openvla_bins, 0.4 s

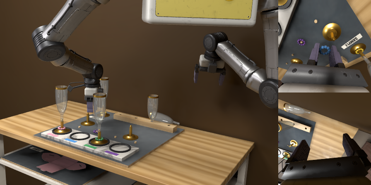R 292 -53 1392, -6 86 51, 99 9 -4, 94. L -213 73 1497, -4 97 23, 3 -23 97, 30. Base. Camera 1379, 3 -97 -23

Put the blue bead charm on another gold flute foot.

128 128 128 128 128 128 255 112 127 143 128 128 128 68 128 128 128
